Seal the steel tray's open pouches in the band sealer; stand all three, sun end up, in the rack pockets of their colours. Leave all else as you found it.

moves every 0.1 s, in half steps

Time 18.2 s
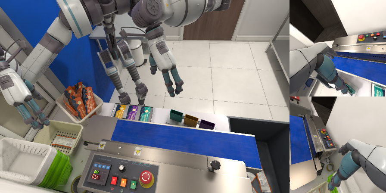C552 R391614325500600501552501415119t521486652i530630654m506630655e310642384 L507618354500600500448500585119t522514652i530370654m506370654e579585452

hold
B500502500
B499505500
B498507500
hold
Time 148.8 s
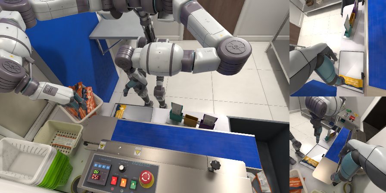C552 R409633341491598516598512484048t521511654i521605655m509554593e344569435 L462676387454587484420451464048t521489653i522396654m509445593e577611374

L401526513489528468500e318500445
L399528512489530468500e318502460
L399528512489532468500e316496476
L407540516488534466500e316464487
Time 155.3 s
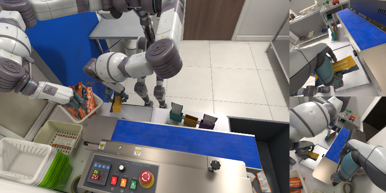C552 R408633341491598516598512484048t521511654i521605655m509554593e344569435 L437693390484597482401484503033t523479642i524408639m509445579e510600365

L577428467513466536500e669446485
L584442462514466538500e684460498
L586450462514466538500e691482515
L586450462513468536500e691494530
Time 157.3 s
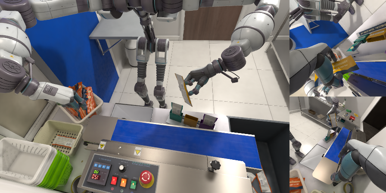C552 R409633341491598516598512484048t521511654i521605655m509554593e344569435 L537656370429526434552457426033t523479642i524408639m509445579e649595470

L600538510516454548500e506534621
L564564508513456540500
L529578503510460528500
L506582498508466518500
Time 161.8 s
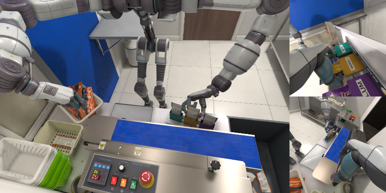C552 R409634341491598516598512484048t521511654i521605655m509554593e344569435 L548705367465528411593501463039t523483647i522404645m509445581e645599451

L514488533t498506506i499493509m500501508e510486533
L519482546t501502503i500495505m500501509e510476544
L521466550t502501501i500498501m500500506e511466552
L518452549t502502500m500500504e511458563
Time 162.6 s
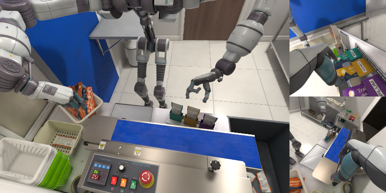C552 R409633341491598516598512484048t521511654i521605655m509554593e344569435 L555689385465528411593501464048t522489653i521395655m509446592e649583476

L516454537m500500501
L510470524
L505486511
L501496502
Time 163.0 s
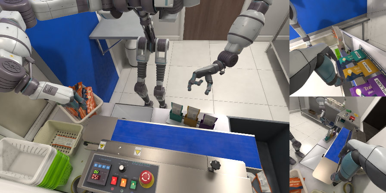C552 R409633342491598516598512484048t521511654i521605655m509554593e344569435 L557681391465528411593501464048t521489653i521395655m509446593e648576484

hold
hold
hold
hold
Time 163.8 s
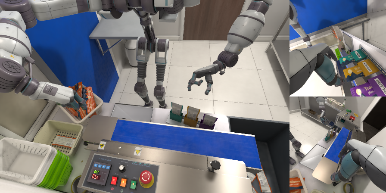C552 R409633341491598516598512484048t521511654i521605655m509554593e344569435 L557681391465528411593501464048t521489653i521395655m509446593e648576484

hold
hold
hold
hold
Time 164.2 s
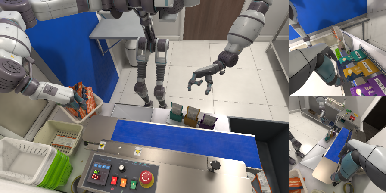C552 R409633341491598516598512484048t521511654i521605655m509554593e344569435 L557681391465528411593501464048t521489653i521395655m509446593e648576484

done
